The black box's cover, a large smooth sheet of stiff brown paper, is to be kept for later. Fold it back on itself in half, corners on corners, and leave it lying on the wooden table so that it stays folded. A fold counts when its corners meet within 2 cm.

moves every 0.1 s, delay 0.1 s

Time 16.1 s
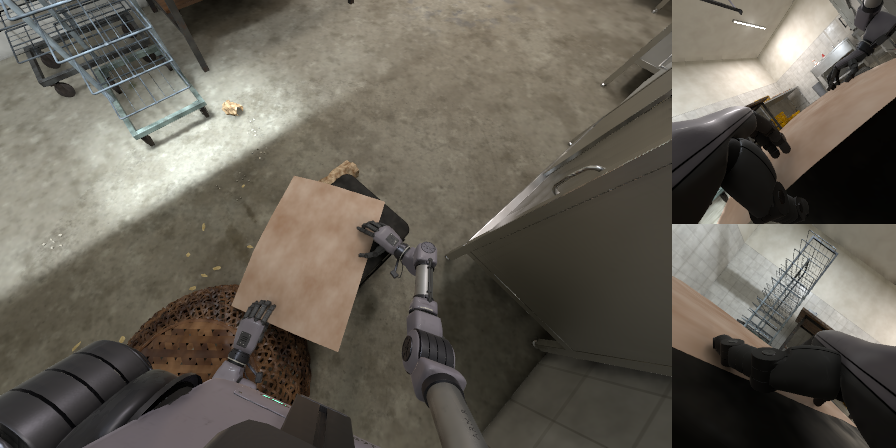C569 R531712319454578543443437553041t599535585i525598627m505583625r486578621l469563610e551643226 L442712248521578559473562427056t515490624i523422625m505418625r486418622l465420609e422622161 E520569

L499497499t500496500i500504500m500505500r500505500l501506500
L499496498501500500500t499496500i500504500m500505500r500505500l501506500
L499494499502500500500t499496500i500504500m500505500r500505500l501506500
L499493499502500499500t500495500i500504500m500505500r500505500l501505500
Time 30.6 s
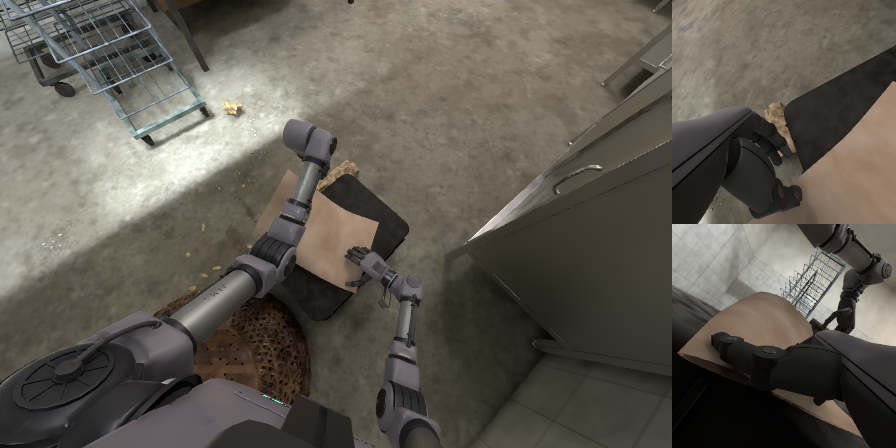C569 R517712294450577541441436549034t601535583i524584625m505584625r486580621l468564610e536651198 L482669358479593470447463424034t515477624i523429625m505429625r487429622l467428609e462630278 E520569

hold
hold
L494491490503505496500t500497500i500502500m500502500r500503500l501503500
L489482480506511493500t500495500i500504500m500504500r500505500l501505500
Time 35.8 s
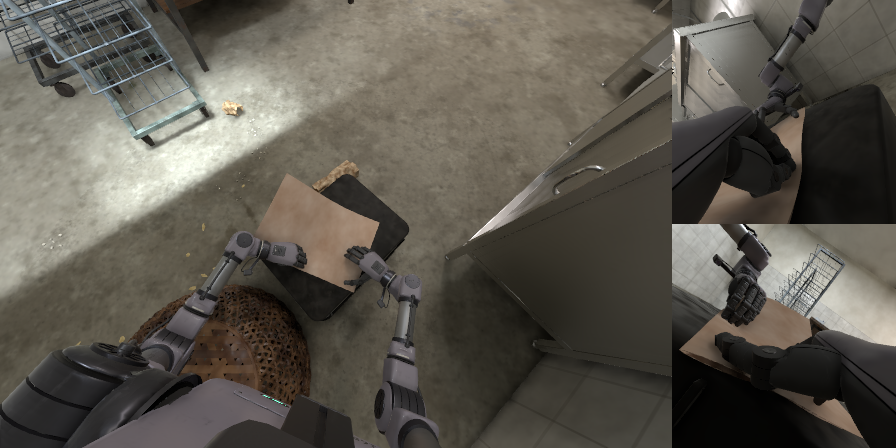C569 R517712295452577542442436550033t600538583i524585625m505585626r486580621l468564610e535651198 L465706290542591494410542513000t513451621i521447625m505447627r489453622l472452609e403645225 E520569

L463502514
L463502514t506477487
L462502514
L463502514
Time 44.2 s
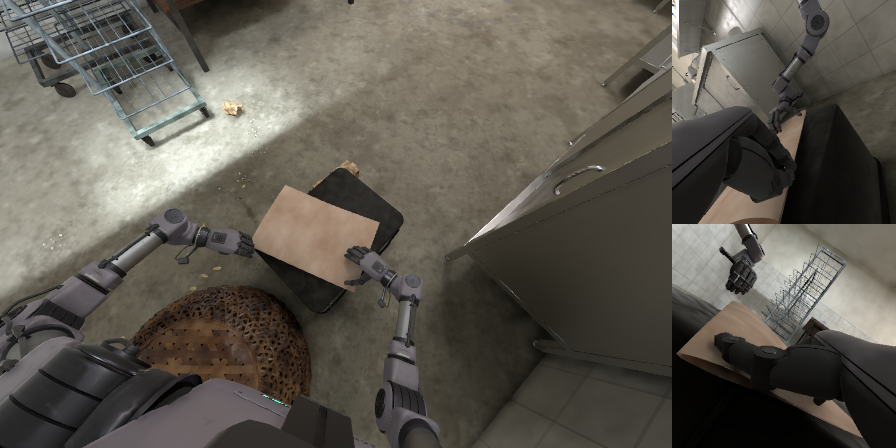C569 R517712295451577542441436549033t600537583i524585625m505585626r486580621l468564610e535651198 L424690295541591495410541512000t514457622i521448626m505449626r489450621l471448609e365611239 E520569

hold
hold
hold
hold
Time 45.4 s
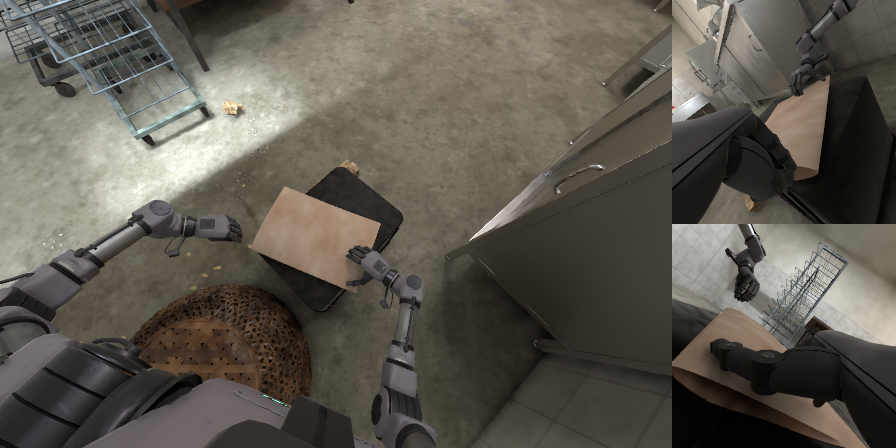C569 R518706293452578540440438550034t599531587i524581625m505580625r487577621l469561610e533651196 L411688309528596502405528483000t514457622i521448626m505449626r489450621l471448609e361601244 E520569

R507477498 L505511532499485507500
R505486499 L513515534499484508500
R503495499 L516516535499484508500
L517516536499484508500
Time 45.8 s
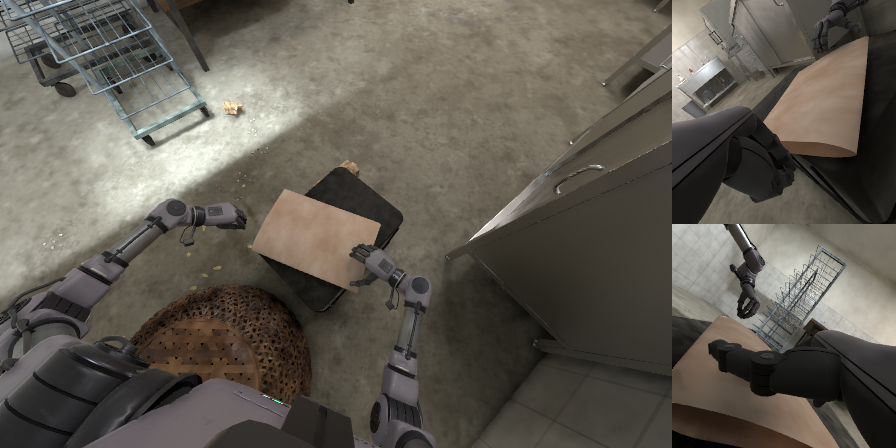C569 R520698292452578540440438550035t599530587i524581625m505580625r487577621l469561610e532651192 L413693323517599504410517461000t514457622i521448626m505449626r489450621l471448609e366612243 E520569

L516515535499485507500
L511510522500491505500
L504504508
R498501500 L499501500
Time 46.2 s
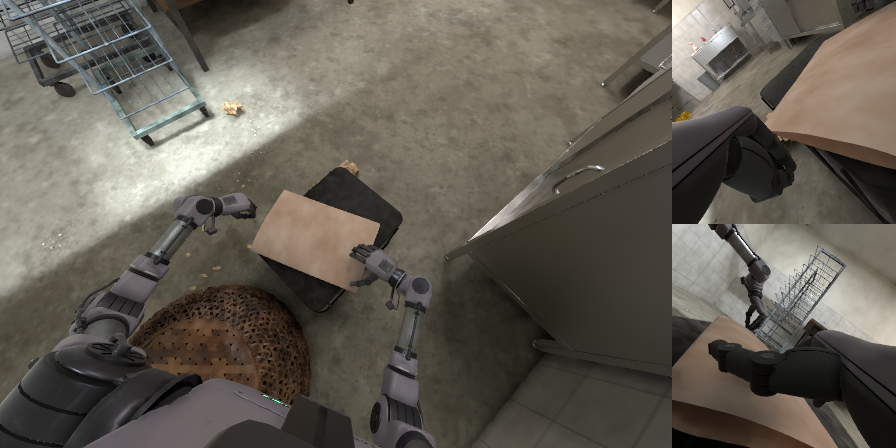C569 R521698292452578540440438550035t599530587i524581625m505580625r487577621l469561610e532652192 L418698335508600504416509446000t514457622i521448626m505449626r489450621l471448609e380628245 E520569

hold
hold
hold
R502500501 L503501501
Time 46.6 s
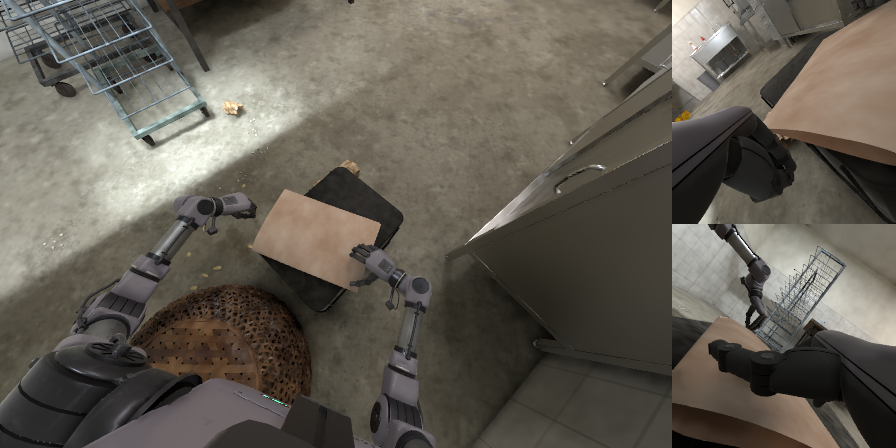C569 R520698292452578540440438550035t599530587i524581625m505580625r487577621l469561610e532651192 L417698335507600505416509446000t514457622i521448626m505449626r489450621l471448609e381628245 E520569

R502500501 L502501502
hold
hold
L501508499496496495500
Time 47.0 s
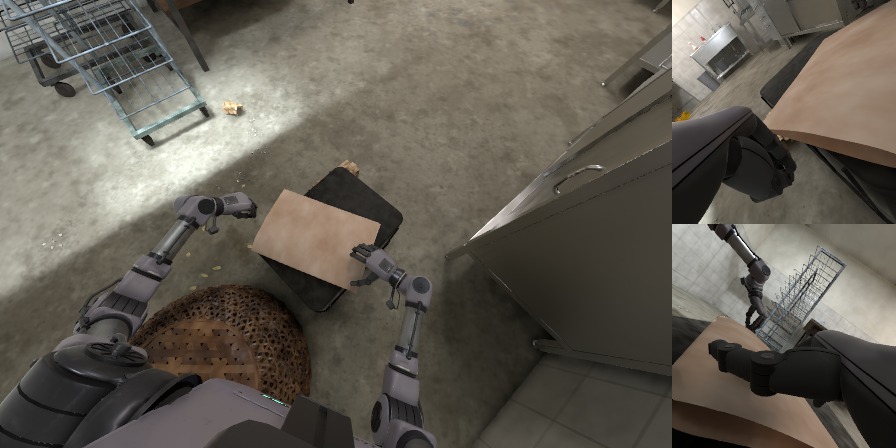C569 R521698293452578540440438550035t599530587i524581625m505580625r487577621l469561610e533652192 L418698335507600505416509446000t514457622i521448626m505449626r489450621l471448609e382629245 E520569

L501516498491493490500
L501520497489492488500
L501519498490491489500
L501520498490491489500
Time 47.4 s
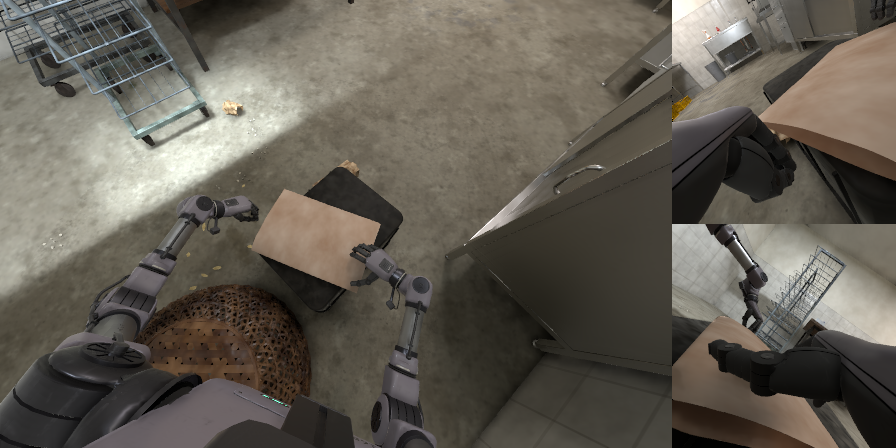C569 R521698293452578540440438550035t599530587i524581625m505580625r487577621l469561610e533652192 L419705334522597494424513437000t514457622i521448626m505449626r489450621l471448609e385631248 E520569

L500520497490492489500
L500520497490492489500
L501519497490491489500
L503519495491492490500
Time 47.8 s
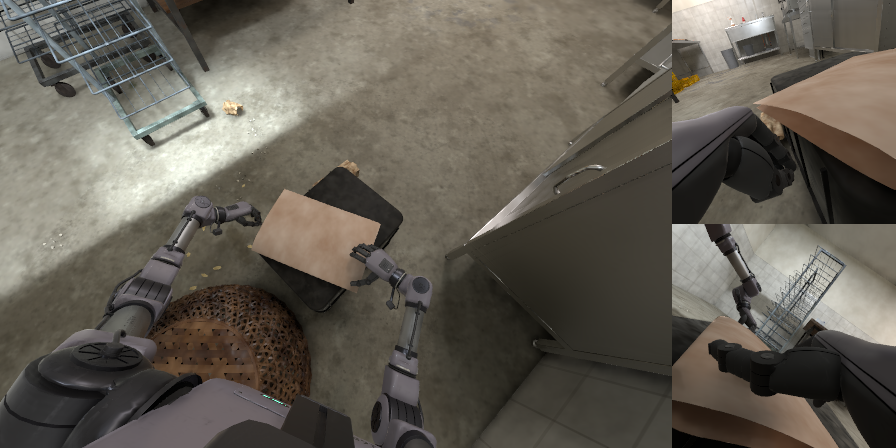C569 R521698293452578540440438550035t599530587i524581625m505580625r487577621l469561610e533652192 L420713332539591484435515426000t514457622i521448626m505449626r489450621l471448609e391633253 E520569

L505519492492494491500
L508515489495497495500
L510511488
L509506487
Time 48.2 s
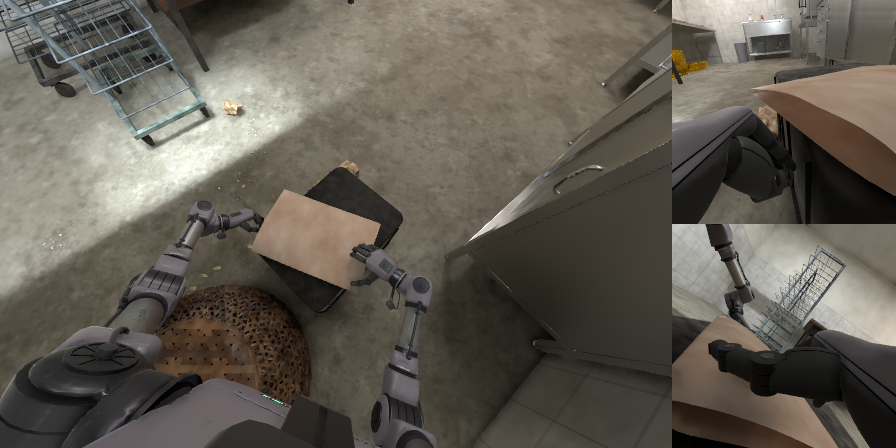C569 R521698293452578540440438550035t599530587i524581625m505580625r487577621l469561610e533652192 L423720328550584478442514420000t514457622i521448626m505449626r489450621l471448609e397635258 E520569

L508502486
L509501486
L511501484i500503499
L513501483
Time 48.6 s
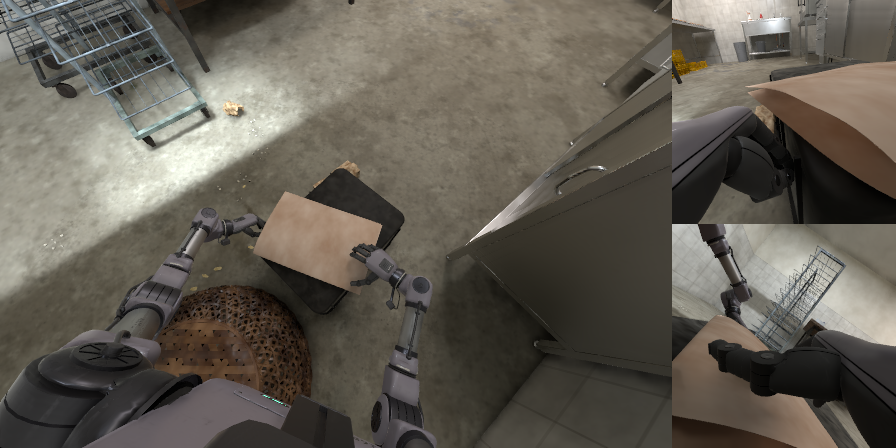C569 R520698293452578540440438550035t599530587i524581625m505580625r487577621l469561610e533652192 L426720324549585479442514420000t514457622i521448626m505450626r489450621l471448609e396637251 E520569

L513501482
L513501484
L513501484
R502500499 L513501485i500501500
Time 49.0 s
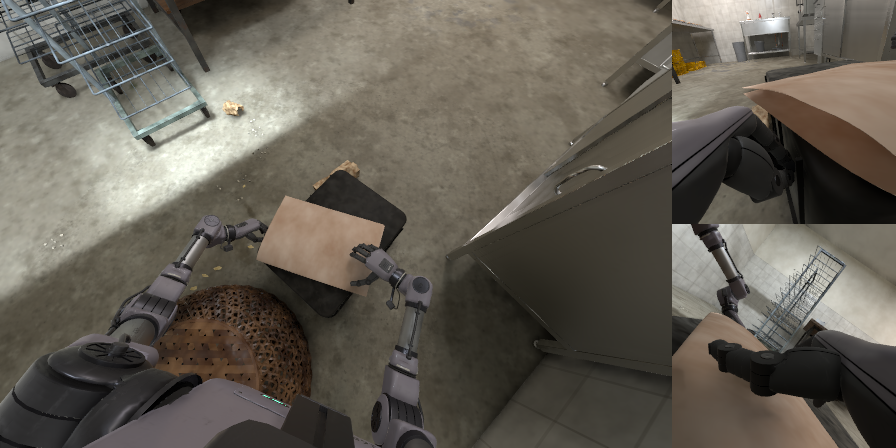C569 R520698293452578540440438550035t599530587i524581625m505580625r487577621l469561610e533652192 L429720318549585479442513420000t514458622i521449625m505450626r489450621l471448609e393637245 E520569

L511501486
L500498495
L489495504501500500500
L483488509505502502500i500501499
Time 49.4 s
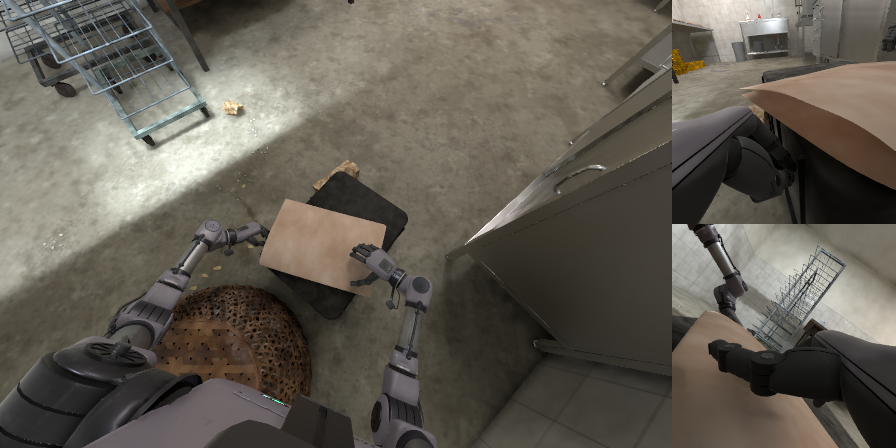C569 R521698293452578540440438550035t599530587i524581625m505580625r487577621l469561610e533651192 L430720315549584479442514420000t514458622i521448626m505450626r489450621l471448609e391637241 E520569

L480481507509505504500
L482477502512507505500
L487477497514508506500
L492478494514508506500
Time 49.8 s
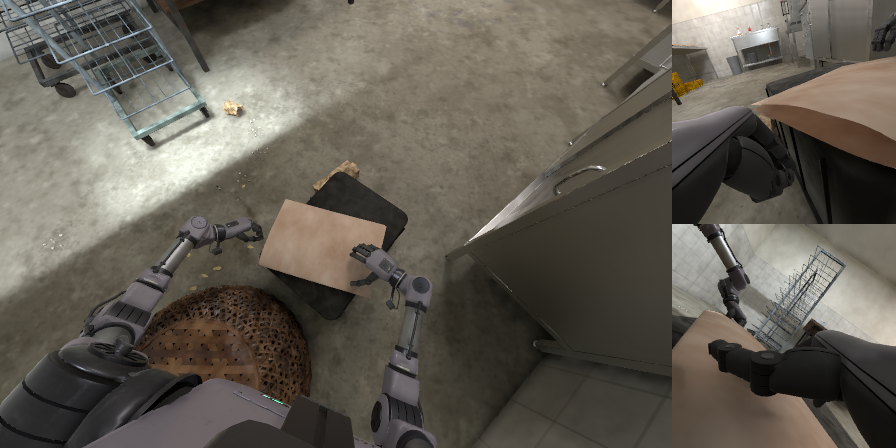C569 R520698293452578540440438550035t599530587i524581625m505580625r487577621l469561610e533652192 L422712317542590488435521427000t514457622i521447626m505450626r489450621l471448609e383632240 E520569

L493477494515508506500
L492476496515508506500
L490477496514508506500
L490477496514508506500
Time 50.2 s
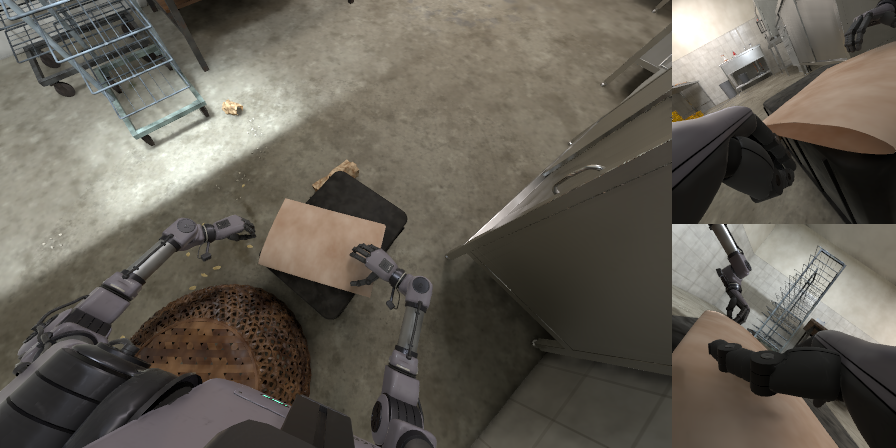C569 R521698293452578540440438550035t599530587i524581625m505580625r487577621l469561610e533652192 L418702316533594504424529441000t514457622i521447626m505450626r489450621l471448609e371621236 E520569

L491479496513507505500
L495487497508505503500i500502499
Lt500498500
hold
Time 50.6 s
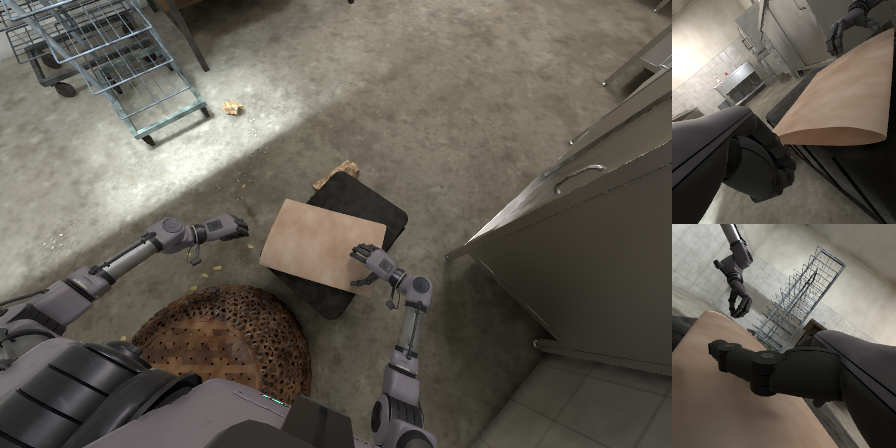C569 R520699293452578540440438550035t599530587i524581625m505580625r487577621l469561610e533651192 L415695315527595516418531452000t514457622i521447625m505450626r489450621l471448609e362607237 E520569

Li500503500
L500500500
hold
L498500500
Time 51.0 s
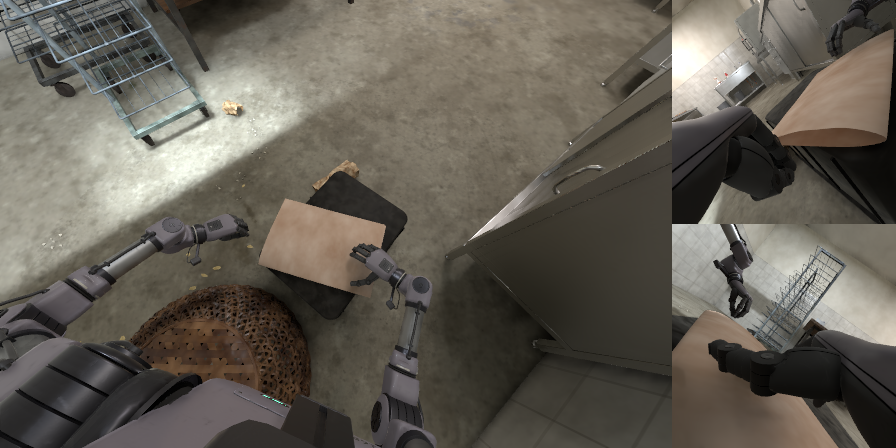C569 R521698293452578540440438550035t599530587i524581625m505580625r487577621l469561610e533652192 L415695315527595516418532452000t514457623i521447626m505449626r489450621l471448609e362607237 E520569

L498499500
hold
hold
R497509501 L498500488500501497500i500501499
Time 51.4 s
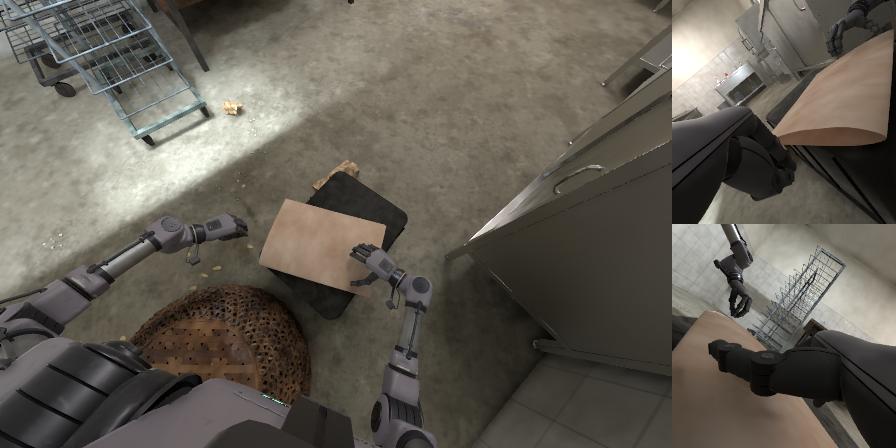C569 R521698293452578540440438550035t599530587i524581625m505580625r487577621l469561610e533652192 L414694315527595516418532452000t514457623i521448626m505449626r489450621l471448609e362606238 E520569

R495518502 L496500476499502493500t500505501i500496500m500495500r499494502l499495502
R494521502 L494499469498503491500t500523503i502476503m500482502r498476503l496481503
R495520501 L495498468499504489500t499534502i503464501m500464501r497466502l493464499
R498518501 L497499465499504488500t500537500i503471500m500464500r497467499l493468497
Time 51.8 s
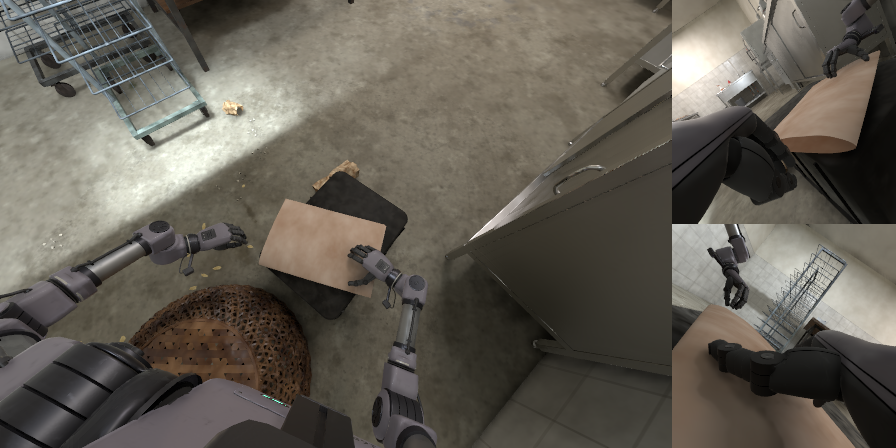C569 R519706293452578540440438550035t599530587i524581625m505580625r487577621l469561610e533651195 L413694304537592513420539455019t514469625i522434628m505438627r488435624l468435612e360601237 E520569

R500515500 L498500465498505489500t501524499i502484498m500476498
R501514499 L500503465499506489500i501491498m500489498r499490498l498492498
R500512498 L503505465499506490500r500495499
R497508489500501500500 L507506464499505490500
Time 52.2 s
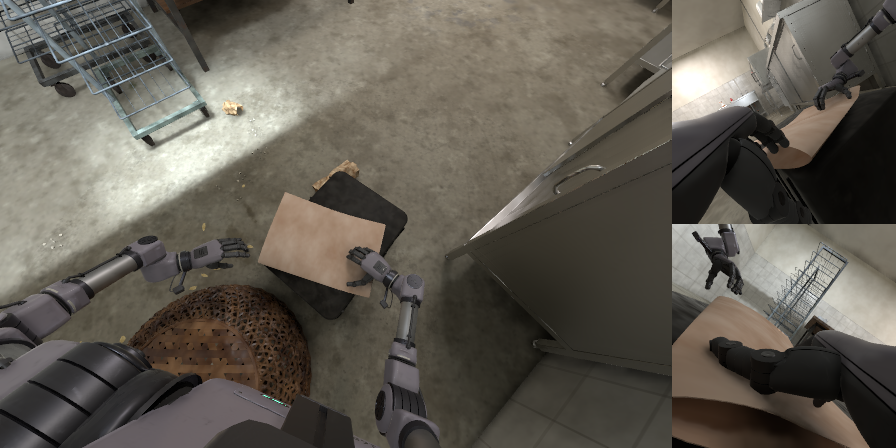C569 R518711294452578540440437550033t600533585i524581625m505581625r487577621l469561610e535651197 L413694289553584509424552460076t515499625i524409626m505407626r485408622l463409608e359602233 E520569

R492507476500503499500 L509505465500504490500
R487506464500504499500 L511505465500503490500
R484506455500505499500 L512505463499501491500
R484506453500505499500 L515505464499500491500
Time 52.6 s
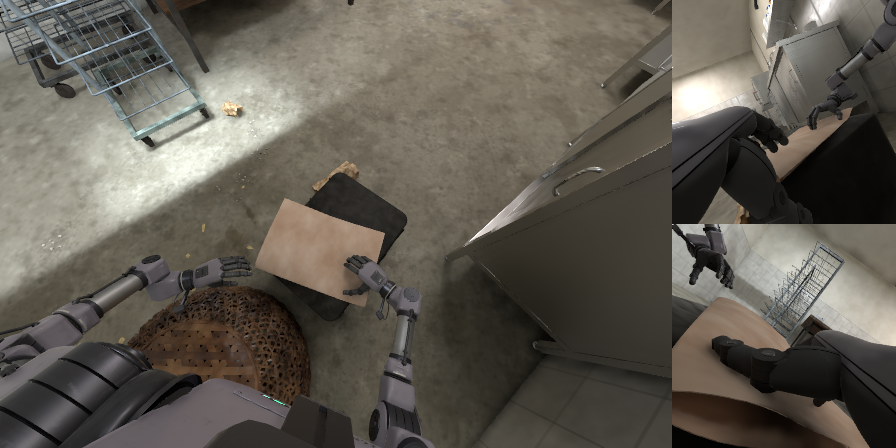C569 R515712284453578542443437553033t599534585i524582625m505582625r486577621l469562610e531652188 L419696274565575507431563464078t515500625i525407626m505406626r485406622l463409608e362608224 E520569

R484506455500504499500 L517504466500499491500
R485506457500504499500 L519504469500498491500
R486506459500504499500 L521505471500498491500
R486506462500504499500 L524508474500499492500
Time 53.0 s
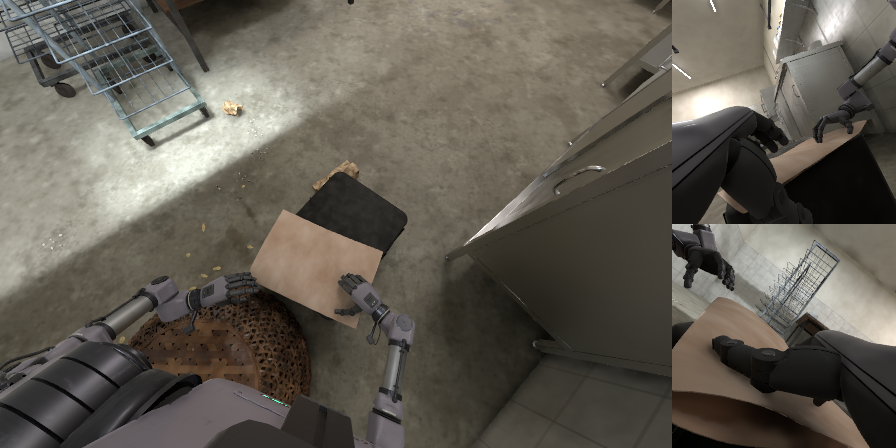C569 R509712267456578545447437557033t599535585i524583625m505583625r486578621l469563610e523648171 L427698261575566508441572463078t515500625i525407626m505406626r485406622l463409608e366614214 E520569

R490504468500503499500 L527510477501500493500
R498491480 L528510483501500494500
R509476493 L527510487501500494500
R522467504 L525510491500501495500
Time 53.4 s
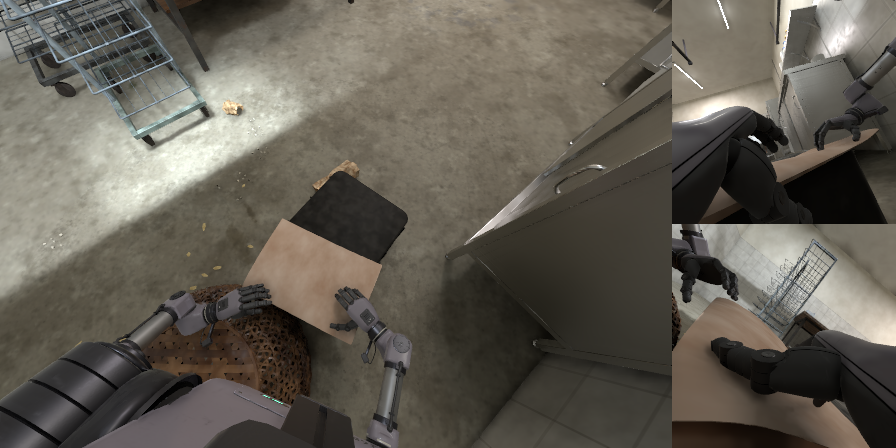C569 R508709257459578547449438559034t599533587i524581625m505581625r487577621l469561610e518644160 L439701252581557510449578463078t515500625i525407626m505406626r485406622l463409608e376623206 E520569

R533466508 L523509494500501496500
R540469508 L515506497500501497500
R539475507
R523486504
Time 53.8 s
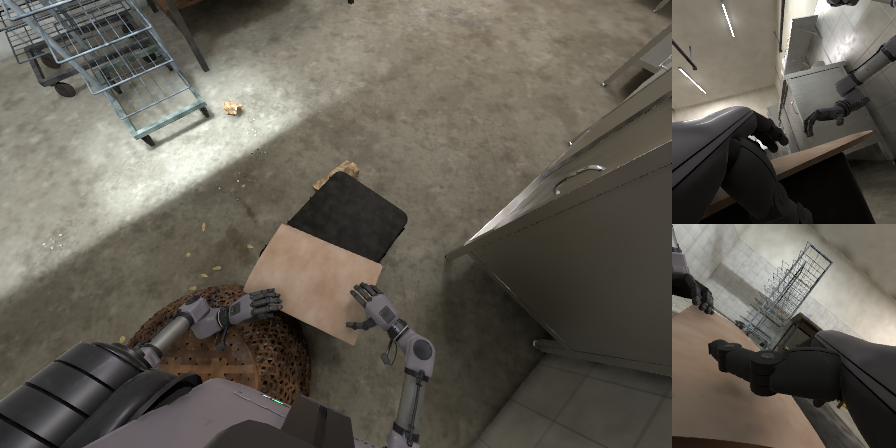C569 R522695260459578547448438559035t599530587i524581625m505580625r487577621l469561610e526644155 L447705250585552509454581464078t515500625i525407626m505406626r485406622l463409608e384630203 E520569

R506495502
hold
hold
hold
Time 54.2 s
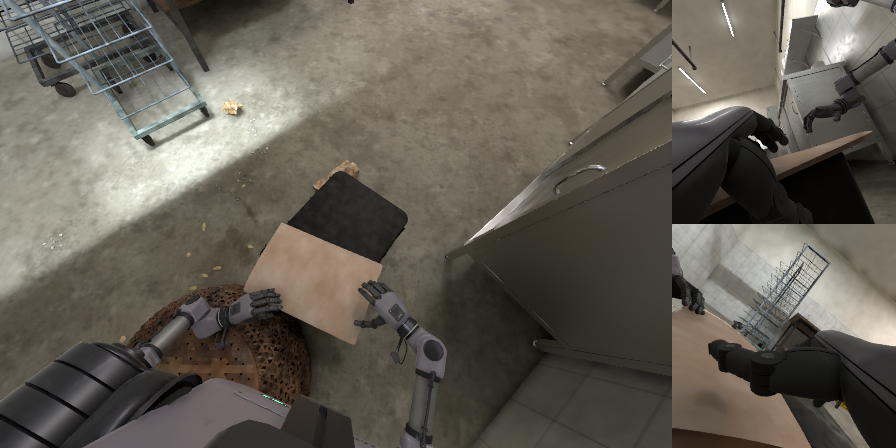C569 R526692261459578547449437559035t599530587i524581625m505580625r487577621l469561610e534645154 L447704250584553509453581464078t515500625i525407626m505406626r485406622l463409608e384630204 E520569

hold
R501501499 L502501500
R500501498 L502501500
hold
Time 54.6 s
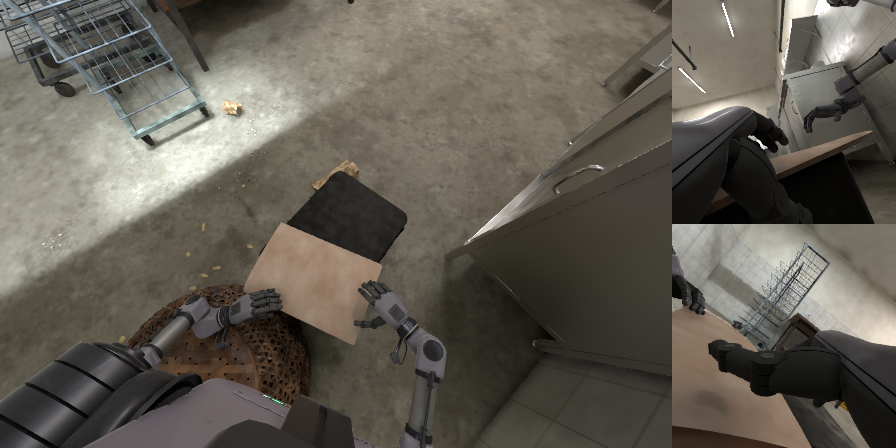C569 R526693261459578547449437559035t599530587i524581625m505580625r487577621l469561610e533645154 L447705250585553509453581464078t515500625i525407626m505406626r485406622l463409608e384630204 E520569

hold
R501500500
hold
hold
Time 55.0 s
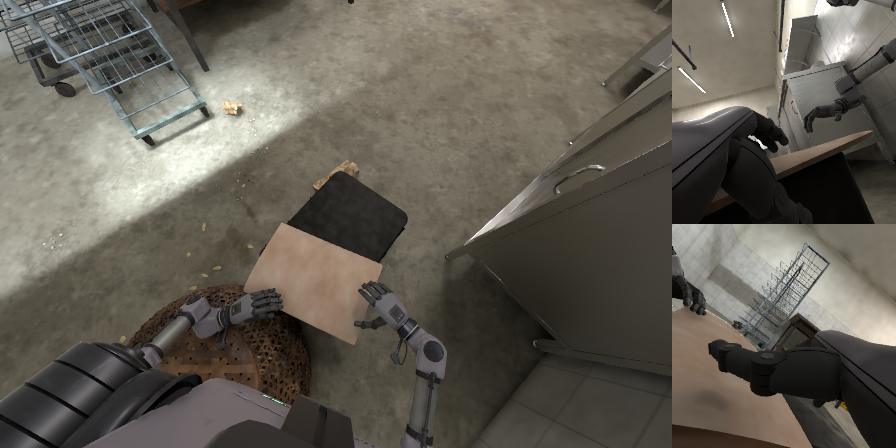C569 R526693260459578547449437559035t599530587i524581625m505580625r487577621l469561610e534645154 L447705250584553509453581464078t515500625i525407626m505406626r485406622l463409608e384630203 E520569

R515496500 L511500500t500498500i500501500m500503500r500502500l501503501
R530491500 L522500500499500500500t500496500i500503500m500505500r500504500l501505501
R540488500499500499500 L530500501499500499500t500496500r500504500
R541488500499501498500 L530500501t500496500i500503500m500505500r500504500l501503500
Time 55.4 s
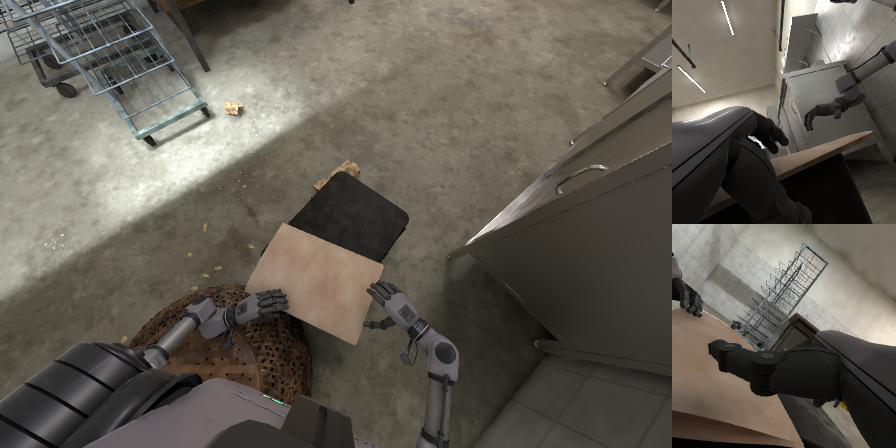C569 R534690260459578547449438559035t599530587i524581625m505580625r487577621l469561610e543645153 L453705250585553509453581464073t515497625i525409626m505410626r485409622l464415610e387631202 E520569

R537488503499502498500 L527500504t500496500i500503500m500505500r500504500l500500499
R531488506498503499500 L522500505t500496500m500505500r500505500l500499499
R527487513499506499500 L511499504t500496500i500503500m500505500r500505500l499497498
R526486520501510499500 Lt500496500i500503500m500505500r500505500l499497498
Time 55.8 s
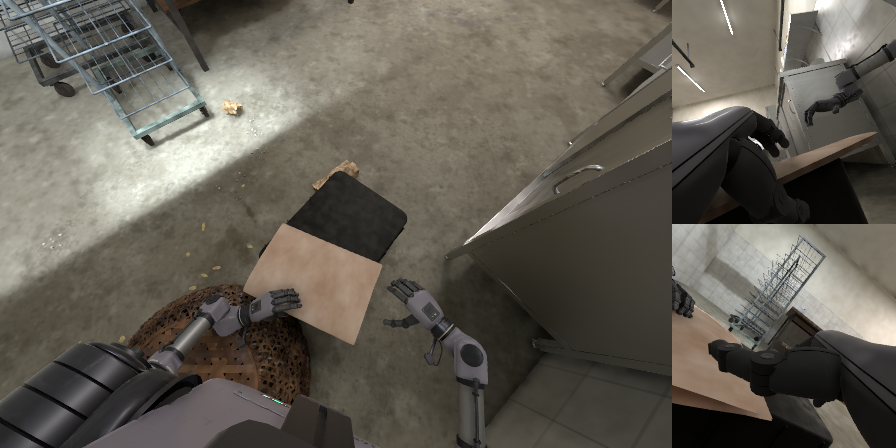C569 R550685262462580546449441562035t599530587i524581625m505580625r487577621l469561610e561641151 L464705251585552509454581464064t515493625i524412626m505416626r486414622l465420611e393635200 E520569

R521486526502513500500 L500499500t500496500i500503500m500505500r500505500l499497498
R514487529502515502500 L499499499t500496500i500503500m500505500r500505500l498492498
R511487533503517502500 Lt500496500i500503500m500505500r500505500
R509488533504517501500 L498498500t500496500i500503500m500505500r500505500
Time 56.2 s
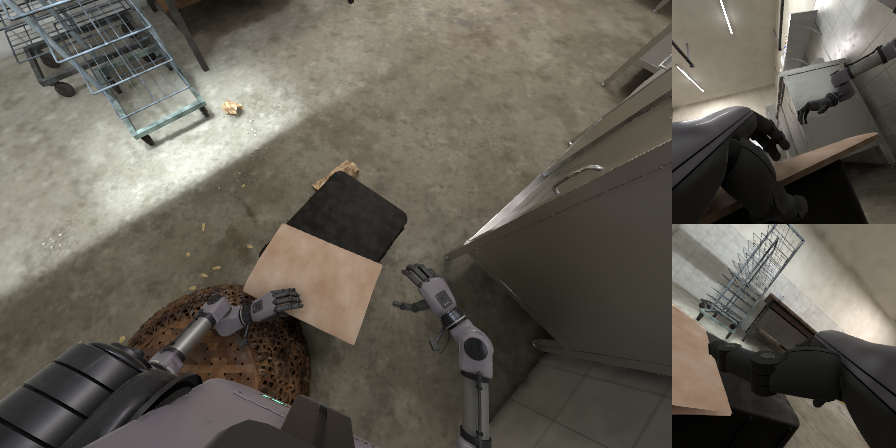C569 R559679274471579554463438570035t599530587i524581625m505580625r487577621l469561610e563643154 L464704251585552509454581464055t515488625i524416626m505422626r486420622l464416611e393635199 E520569

R508487534504517501500 Lt500496500i500504500m500506500r500505500
R508487534503518501500 L500499501t500496500i500504500m500506500r500505500
R508488534502518500500 L501499501t500496500i500504500m500506500r500505500
R507488533501517500500 L500498500t500496500i500505500m500506500r501506500
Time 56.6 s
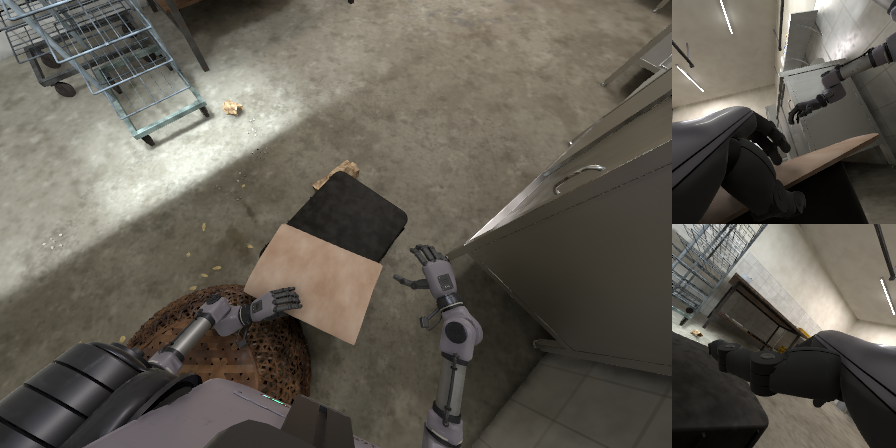C569 R563673289485575564483434574035t599530587i524581625m505580625r487577621l469561610e549649164 L464704252585552509454581463044t515484625i523420626m505429626r487426622l463412609e393635199 E520569

R504492520500510500500 L499498500t500496500i499505500m500506500r501506500
R501497507 Lt500496500i499506500m500506500r501506500
R501501499500501499500 L501499499t500496500i499506500m500506500r501506500
L502499498t500496500i499507500m500506500r501506500
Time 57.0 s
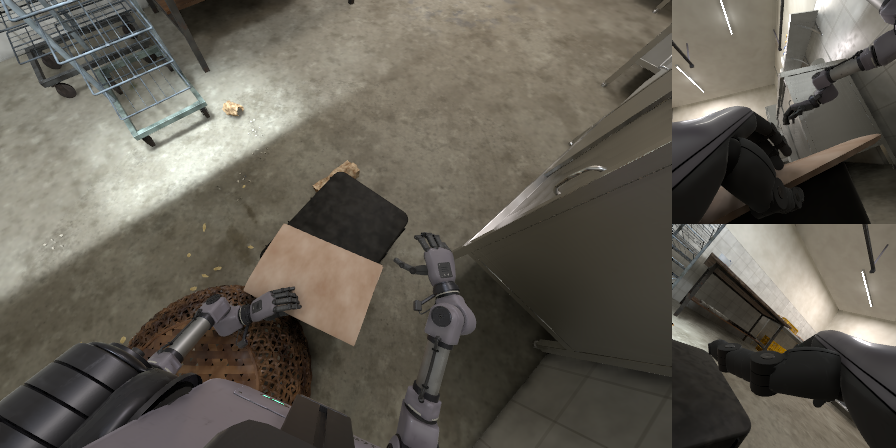C569 R565670296492575565492434575035t599530587i524581625m505580625r487577621l469561610e538651174 L464703252585552509454581464033t515479625i523427626m505436626r487433622l463412609e392634199 E520569

L501498499500499499500t500495500i499507500m500506500r501506499
L500496501t500495500i499507500m500506500r501506499
L499494502501500499500t500495499i499507499m500507499r501506500
L500493501501500498500t500495500i499507500m500507499
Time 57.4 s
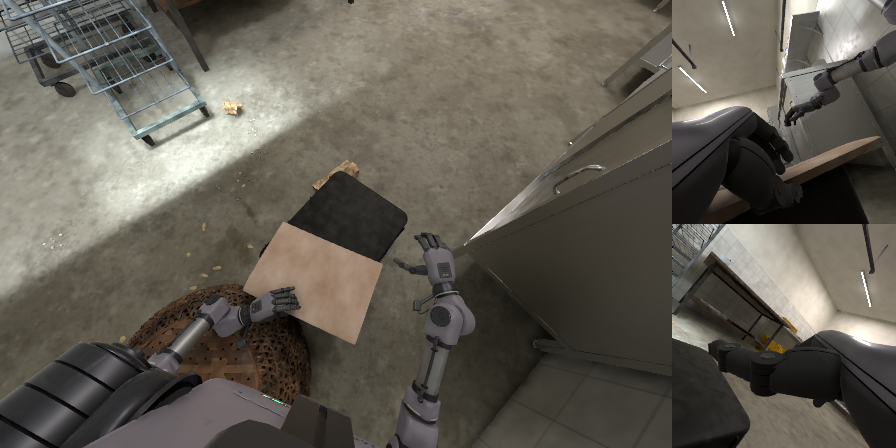C569 R565671296493575566492434575035t599530587i524581625m505580625r487577621l469561610e538651174 L464702252585551509455581463021t515475625i522435626m505443626r488440621l463412609e392634198 E520569

L501491501501500498500t500495500i499506500m500507499r500505500
L501490501501499498500i499505500m500506499r501506500
L500488501502499497500t500494499i499507499m500507499r501506500
L500487501502499497500t500493499i499506499r500506500
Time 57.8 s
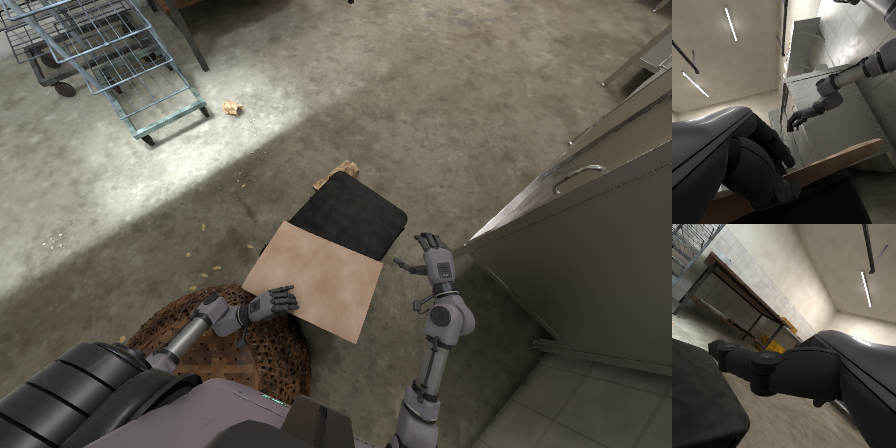C569 R565671296493575566492434575035t599530587i524581625m505580625r487577621l469561610e537651174 L465698252587549511458583465011t515472625i521443626m505449626r489447622l463412609e390633198 E520569

L500486501502500497500i499506499r500505499
L501485502502500496500t500494500i500504500
L501484502502499496500t500494500i500504500
L501484502502499496500t500494500i500504500
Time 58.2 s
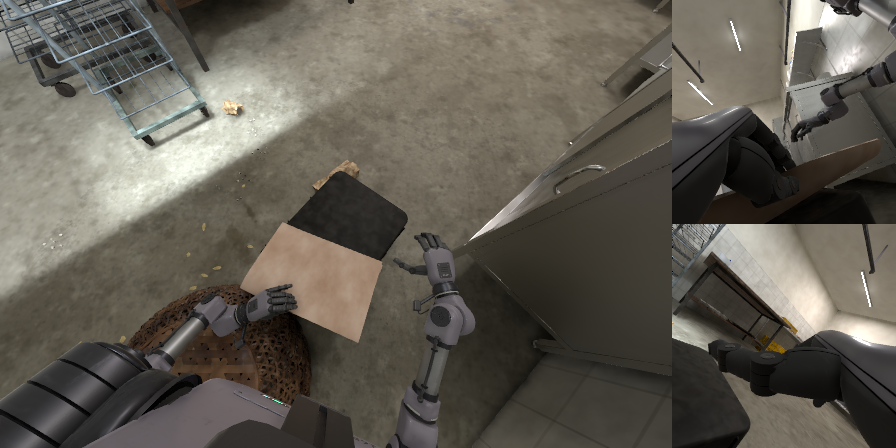C569 R565671296493575566492434575035t599530587i524581625m505580625r487577621l469561610e538651174 L465691253589544513462587467002t515468625i521449625m505452626r489452622l463412609e388631197 E520569

L500490501t500492499
L500496500t500495498i500502499
Lt502482494i499508497m500505497
Lt503470488i499514494m500508496l500501500
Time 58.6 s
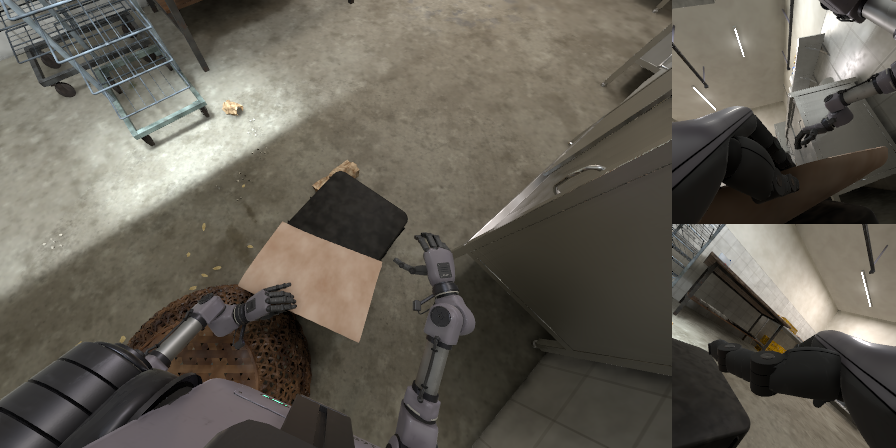C569 R565671296493575566492434575035t599530587i524581625m505580625r487577621l469561610e538651174 L465687253590541514465588468000t515467626i521451625m505452626r489452622l463412609e386630197 E520569

Lt505461482i499518491m500510494r500501500
Ll500501500
R499500501 L499500500m500511494
R498500501 L498500501
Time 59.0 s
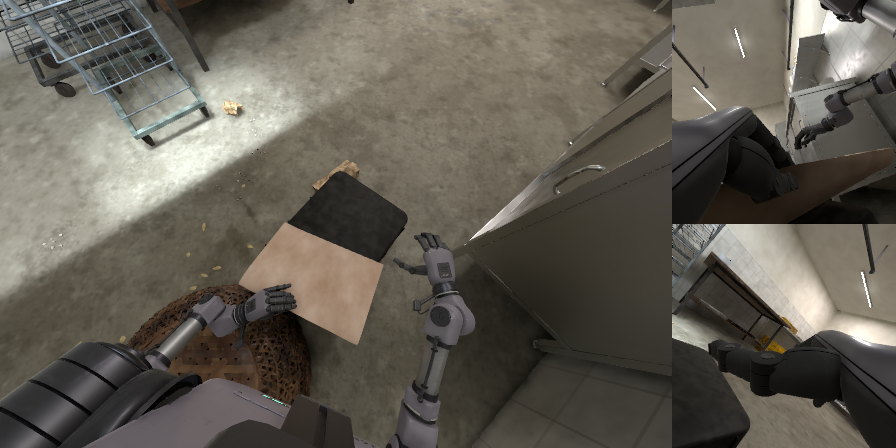C569 R565671296493575566492434575035t599530587i524581625m505580625r487577621l469561610e537651174 L465687253590541514465588468000t515465625i521451625m505451626r489452622l464417611e386629197 E520569

hold
hold
hold
hold
